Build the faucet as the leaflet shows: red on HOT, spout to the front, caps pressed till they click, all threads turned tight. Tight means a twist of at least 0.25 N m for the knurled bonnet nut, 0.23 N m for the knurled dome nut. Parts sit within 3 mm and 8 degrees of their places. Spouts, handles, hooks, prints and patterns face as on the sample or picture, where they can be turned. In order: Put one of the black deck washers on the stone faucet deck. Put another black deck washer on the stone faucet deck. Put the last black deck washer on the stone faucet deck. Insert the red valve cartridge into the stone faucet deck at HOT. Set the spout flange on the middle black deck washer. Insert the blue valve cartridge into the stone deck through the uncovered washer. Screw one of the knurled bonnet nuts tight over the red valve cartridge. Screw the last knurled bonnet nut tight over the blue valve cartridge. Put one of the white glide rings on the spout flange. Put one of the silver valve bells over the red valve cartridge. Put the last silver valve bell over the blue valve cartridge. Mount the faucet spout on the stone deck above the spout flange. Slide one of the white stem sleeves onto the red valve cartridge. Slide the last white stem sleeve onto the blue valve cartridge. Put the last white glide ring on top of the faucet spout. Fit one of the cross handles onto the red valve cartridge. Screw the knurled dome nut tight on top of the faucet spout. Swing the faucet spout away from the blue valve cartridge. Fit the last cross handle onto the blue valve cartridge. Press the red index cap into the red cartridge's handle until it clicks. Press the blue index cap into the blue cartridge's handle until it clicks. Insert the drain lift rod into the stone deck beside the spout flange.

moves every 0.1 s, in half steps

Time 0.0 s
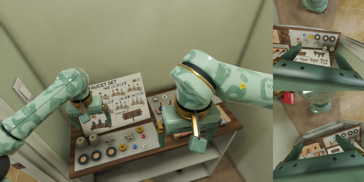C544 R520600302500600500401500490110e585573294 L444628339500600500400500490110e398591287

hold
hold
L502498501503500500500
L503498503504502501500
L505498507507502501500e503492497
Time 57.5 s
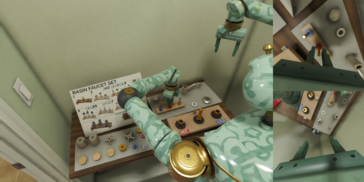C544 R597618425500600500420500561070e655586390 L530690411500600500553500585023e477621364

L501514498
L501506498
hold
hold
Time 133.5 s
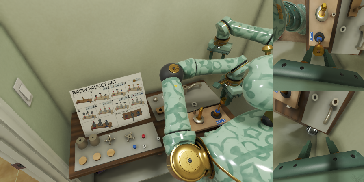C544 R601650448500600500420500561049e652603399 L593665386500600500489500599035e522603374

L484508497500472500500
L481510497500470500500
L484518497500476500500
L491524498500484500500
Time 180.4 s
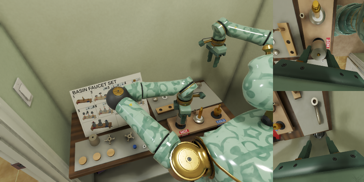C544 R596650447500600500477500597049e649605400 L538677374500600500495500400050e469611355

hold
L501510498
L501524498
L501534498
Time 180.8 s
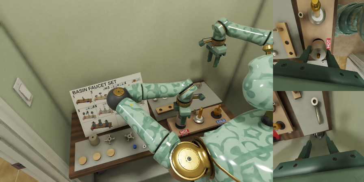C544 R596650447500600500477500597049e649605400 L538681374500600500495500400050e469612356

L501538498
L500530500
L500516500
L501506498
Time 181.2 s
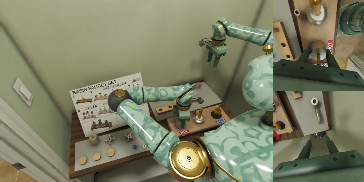C544 R596650447500600500477500597049e649605400 L538686374500600500495500400050e469616357

hold
hold
L501500498500500500511
hold
hold
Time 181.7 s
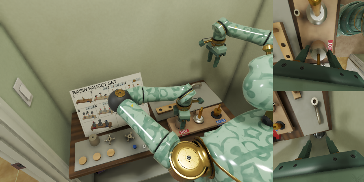C544 R596650447500600500477500597049e649605400 L538686374500600500495500400061e469616357

hold
L500492497
L500478497
L500466500
L500460500
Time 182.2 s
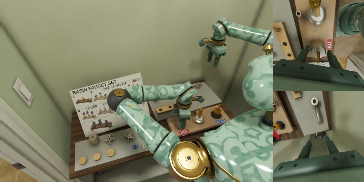C544 R596650447500600500477500597049e649605400 L538682374500600500495500400061e469614356

L493470499
L479484497
L454496495
L426500494
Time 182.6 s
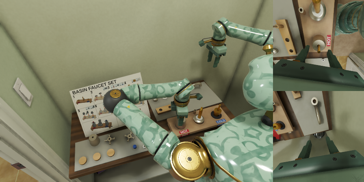C544 R596650447500600500477500597049e649605400 L533678373500600500495500400061e465612351

L406500492
L399500492
L396498492
L394498490
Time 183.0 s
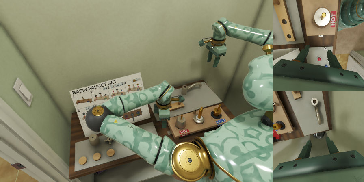C544 R596650447500600500477500597049e649605400 L512678372501600500495500400061e452613332

L394500490500500503507
L392500491
L392500491
L393500492
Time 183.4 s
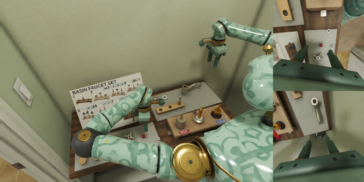C544 R596650447500600500477500597049e649605400 L489678370500600500495500400068e445618312

L393500492
L393498492
L394498490
L394500490
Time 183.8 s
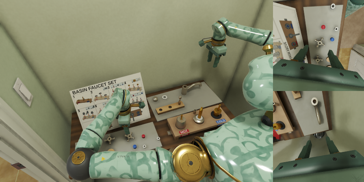C544 R596650447500600500477500597049e649605400 L467678368500600501495501400068e443623299

L393500492
L393498492
L393500492
L393506492
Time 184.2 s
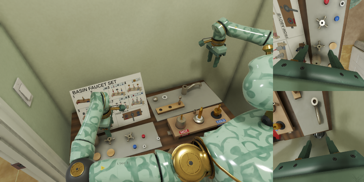C544 R596650447500600500477500597049e649605400 L444678366500600500495500400068e443625293

L397512493
L405520494
L422522493
L446518495499500502500
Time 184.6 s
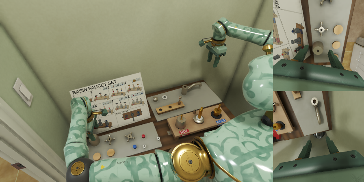C544 R596650447500600500477500597049e649605400 L424682364500600500495500400068e443626294

L469512499
L487510499
L497512500
L500516500
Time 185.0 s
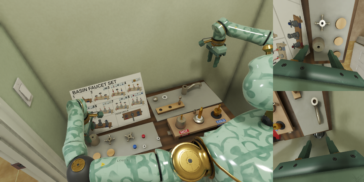C544 R596650447500600500477500597049e649605400 L420685364500600500495500400068e443626295

L501514498
L501508498
L500504500
L500504500
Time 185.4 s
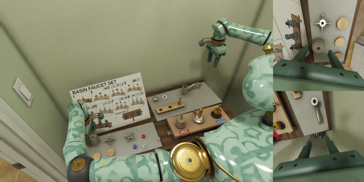C544 R596650447500600500477500597049e649605400 L420688364500600500495500400068e443626296

hold
hold
L501500498
hold
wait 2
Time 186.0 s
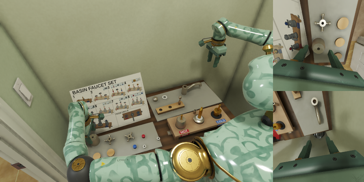C544 R596650447500600500477500597049e649605400 L420688364500600500495500400068e443626296

L498508499
L498522499
L501534498
L501540498
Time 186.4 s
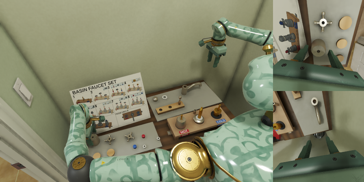C544 R596650447500600500477500597049e649605400 L420694364500600500495500400068e443627296

L498532499
L500520500
L501508498
L501502498
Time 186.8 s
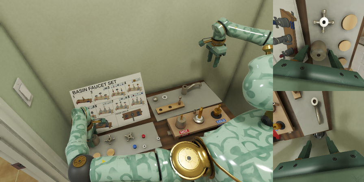C544 R596650447500600500477500597049e649605400 L420698364500600500495500400068e443627297

hold
L500500500500500500478
hold
hold
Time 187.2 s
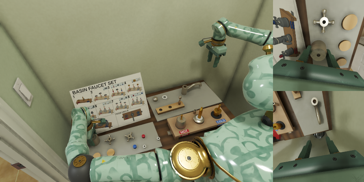C544 R596650447500600500477500597049e649605400 L420698364500600500495500400050e443627297

L501498498
hold
L501498498501500498495
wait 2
L500492500
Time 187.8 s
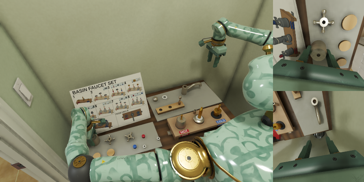C544 R596650447500600500477500597049e649605400 L420698364501600500495500400050e443627297

L500484500
L500480500
L503480500
L513478501
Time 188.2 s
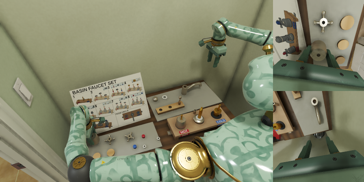C544 R596650447500600500477500597049e649605400 L420695364501600500495500400050e443627296

L527476502
L551466505
L570452508
L582444510
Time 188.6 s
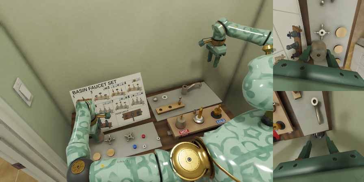C544 R596650447500600500477500597049e649605400 L430688365500600500495501400050e443627294

L589442511
L590440512
L590440512
L590440512
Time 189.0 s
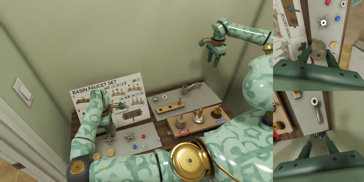C544 R596650447500600500477500597049e649605400 L449675368500600500495500400050e443625295

L590440509
Re502500501 L589440511e503470537
L590440512e506466542
L591440511e508462546
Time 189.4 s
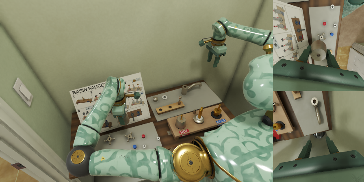C544 R596650447500600500477500597049e649605400 L468662371500600500495500400050e444619303

L591442511
L593450512
L597464513
L601478511
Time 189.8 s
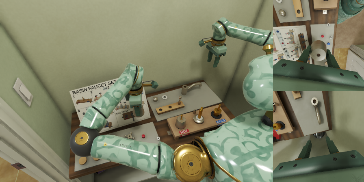C544 R596650447500600500477500597049e649605400 L487652373499600500495500400050e446611315

L606490512
L607496514
L609498512
L609500512
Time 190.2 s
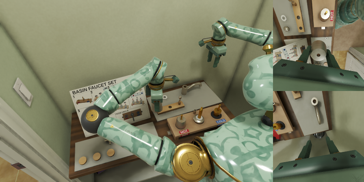C544 R596650447500600500477500597049e649605400 L510651376499600500495500400050e453607332

L610500514
L610500514
L610498514
L607498514
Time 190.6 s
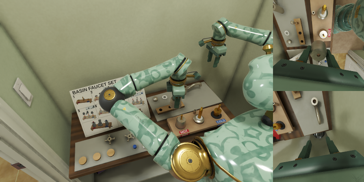C544 R596650447500600500477500597049e649605400 L533651379499600500495500400050e467604351

L609500512
L609500512
L609500512
L609504512
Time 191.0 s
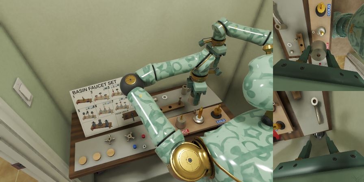C544 R596650447500600500477500597049e649605400 L555651383499600500495500400050e486603365

L606512512
L600520513
L591526511
L569522507
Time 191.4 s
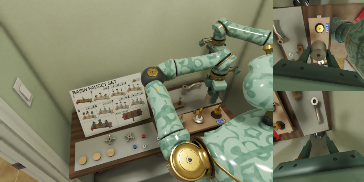C544 R596650447500600500477500597049e649605400 L576655385500600500495500400050e505604372

L544516504
L521512503
L507510501
L500512500
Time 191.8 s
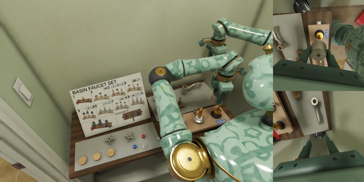C544 R596650447500600500477500597049e649605400 L582658386500600500495500400050e511606374

L500514500
L501510498
L501506498
hold
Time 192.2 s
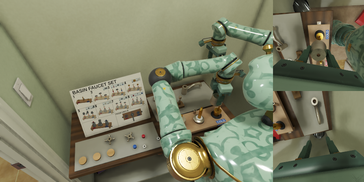C544 R596650447500600500477500597049e649605400 L582661386500600500495500400050e511608374

L498502499
hold
hold
hold
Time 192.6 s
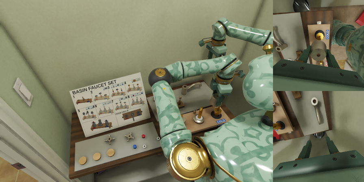C544 R596650447500600500477500597049e649605400 L582661386500600500495500400050e510608374

L510502498
L521504497
L531510498
L534516498
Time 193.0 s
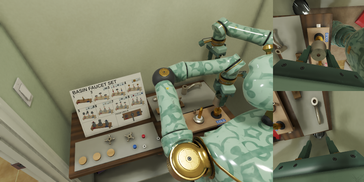C544 R596650447500600500477500597049e649605400 L587663386500600500495500400050e514609375

L525530498
L513544498
L504548498
L501544498
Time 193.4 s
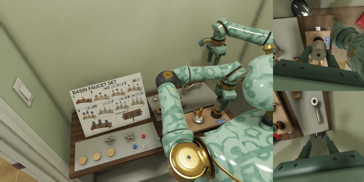C544 R596650447500600500477500597049e649605400 L590671386500600500495500400050e518614376

L498528499
L497514497
L494510498
L496508499
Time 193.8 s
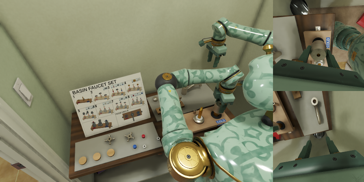C544 R596650447500600500477500597049e649605400 L589676386500600500495500400050e517617377

L498506499
L501506498
hold
hold
hold
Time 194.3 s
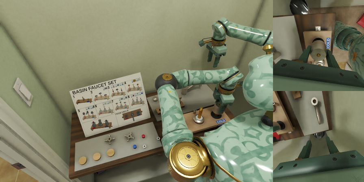C544 R596650447500600500477500597049e649605400 L589678386500600500495500400050e517618377

L498510499
L498524499
L501534498
L501538498
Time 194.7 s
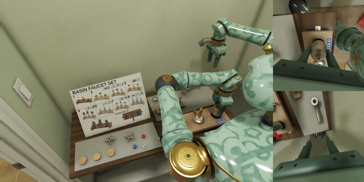C544 R596650447500600500477500597049e649605400 L589682386500600500495500400050e517620377

L501530498
L498518499
L500506500
hold
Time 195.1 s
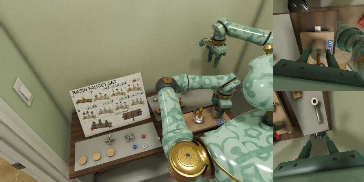C544 R596650447500600500477500597049e649605400 L589687386501600500495500400050e517623377

hold
L500504500502498501511
hold
hold
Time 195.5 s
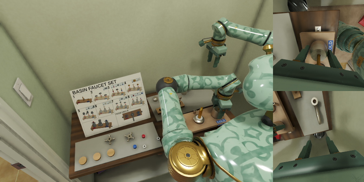C544 R596650447500600500477500597049e649605400 L589687386500600500496500400061e518623377

hold
L498496499
R501492498 L498484499
R500488500 L498468499
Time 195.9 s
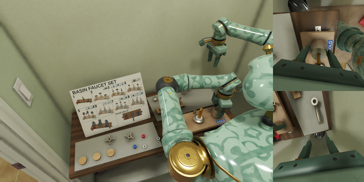C544 R596649447500600500477500597049e649605400 L589685386500600500496500400061e518622377

R500484500 L494446500500502500500e491474498
R498488499 L484428500498502499500
R490500496 L465420501500504497500
R476516495 L445424502500506494500
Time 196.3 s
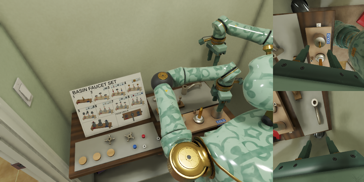C544 R595647447500600500477500597049e648604400 L585672386501600500494500400061e513615376

R456538493 L428438504500508494500
R438554492 L415456503498508496500
R428562491 L405474502498508496500
R424564490 L399488500498508496500
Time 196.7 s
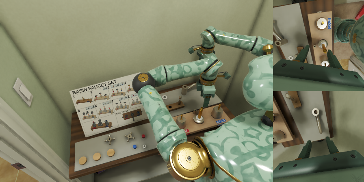C544 R581660446500600500477500597049e639610402 L565662387506600500487501401061e494609370

R423566488 L396496495498508496500
R425566488 L396500492498508496471
R430564489 L397502485498508496500
R434556490 L399502479498508496500
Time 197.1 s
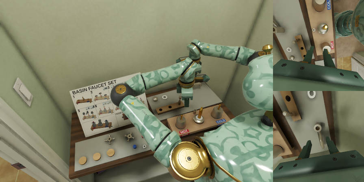C544 R565674444501600500477500597049e625618402 L543661384510600499481501402032e473611359

R450542494 L400502472498508496500
R470526495 L401500464497508495500
R487516497 L405500457497508495500
R496512499 L409504453498508496500
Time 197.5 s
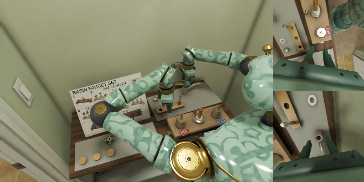C544 R559680443500600500477500597049e617623401 L522661376514599497476501403032e456613340

R498514499 L414516449498508496500
R501516498 L420532449495508496500
R501512498 L427550450495508496500
R501506498 L435564449498508496500
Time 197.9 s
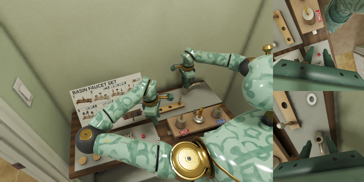C544 R559683443500600500477500597049e617625401 L505670366518598495470500405032e446619319

R501504498 L440570448498508496500
L441570449497508497500
R500500500 L444566451497508497500
R500500500 L450560454498508496500
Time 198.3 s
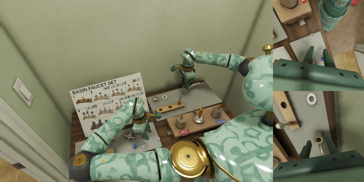C544 R559684443500600500477500597049e617625401 L493684355521597492464500407032e443626300

L463546463498506496500
L476532476
L488522490499502502500
L497520497
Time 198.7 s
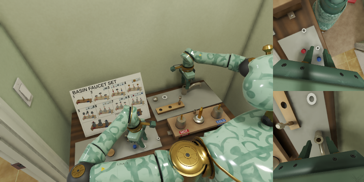C544 R559684443500600500477500597049e617625401 L489691351522597491461500408032e443628291

L500518500
L500518500
L501510498
L501502498
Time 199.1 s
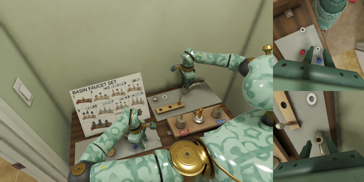C544 R559684443500600500477500597049e617625401 L489695351522597491461500408032e443629292

hold
hold
R501506498500498500500
R503514500
R503526500500498500500
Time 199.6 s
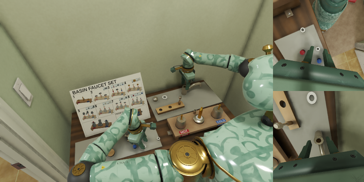C544 R559686443500600500476500597049e617626401 L489694351522597491462500408032e443629292

R502534501
R500536500
R501532498
R501522498
